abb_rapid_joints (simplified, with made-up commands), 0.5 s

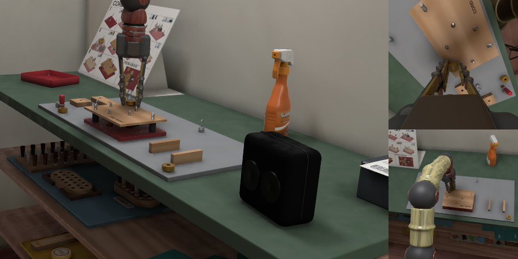R joints -13 18 26 81 0 55 122, 637 133 81, 0 -1 -100, -94 33 0, 26. Torso joints 294. Base. Camera 68 -1362 435, 44 86 -26, 89 -44 7
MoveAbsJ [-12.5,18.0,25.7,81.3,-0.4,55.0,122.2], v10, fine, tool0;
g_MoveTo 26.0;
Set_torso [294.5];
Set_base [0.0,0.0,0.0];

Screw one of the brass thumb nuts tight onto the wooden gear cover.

MoveAbsJ [-12.7,18.2,25.7,81.1,-0.7,55.3,167.4], v10, fine, tool0;
g_MoveTo 18.0;
Set_base [0.2,0.0,0.0];
